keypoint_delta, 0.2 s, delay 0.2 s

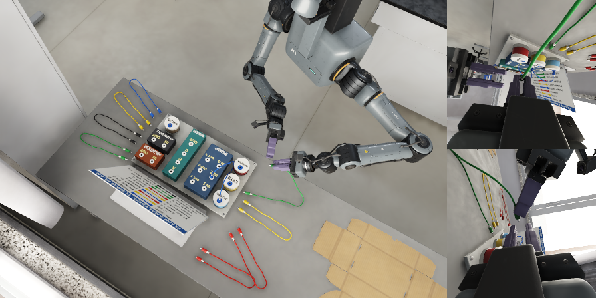R 252 1344 609, -19 0 -98, 0 -100 0, 20. L 275 1339 555, -80 57 17, -21 0 -98, 11. Base. Camera 2249, 4 91 42, 100 -4 0

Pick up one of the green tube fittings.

R499500500500500499500500499 L505493504502500508497500487 B500500500
